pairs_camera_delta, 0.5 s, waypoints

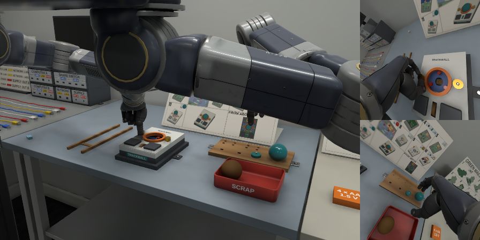R 194 -11 758, 0 95 32, 47 -28 84, 63, tips 15 8 124, 24 85 125, 7 86 126, -10 40 66, -21 40 59. L -123 44 914, 0 95 32, 15 31 -94, 6, tips 18 -32 106, 18 -60 107, 7 -45 62, -10 -43 56, -22 -41 51. Base. Camera 382, 0 -95 -32

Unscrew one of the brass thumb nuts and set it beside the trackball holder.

R: position x=+0 y=+0 z=+0 thumb thumb_x=+0 thumb_y=+0 thumb_z=+0 index index_x=+0 index_y=+0 index_z=+0 middle middle_x=+0 middle_y=+1 middle_z=+0 ring ring_x=+0 ring_y=+0 ring_z=+0 little little_x=+0 little_y=+0 little_z=-1 | L: position x=-1 y=-14 z=-4 rotation rx=-0.1 ry=-0.6 rz=+0.2 grip=-6 thumb thumb_x=+0 thumb_y=-5 thumb_z=-2 index index_x=+1 index_y=+5 index_z=-2 middle middle_x=+0 middle_y=+0 middle_z=+0 ring ring_x=+0 ring_y=+0 ring_z=+0 little little_x=+0 little_y=+0 little_z=+0 | base forward=+0 left=+0 turn_left=+0.0
